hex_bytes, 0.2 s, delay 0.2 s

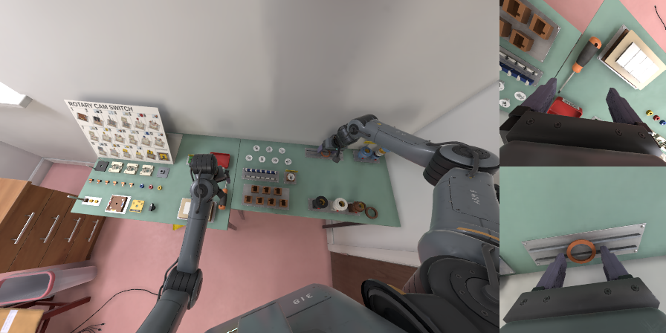R 414 797 428, 0 98 18, -100 -1 7, 65. L -144 695 211, 0 100 0, -94 0 -33, 94. Base. Camera 821, 0 92 39, 100 0 0

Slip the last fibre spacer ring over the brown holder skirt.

800800800800800800916800800800800800800000800800800
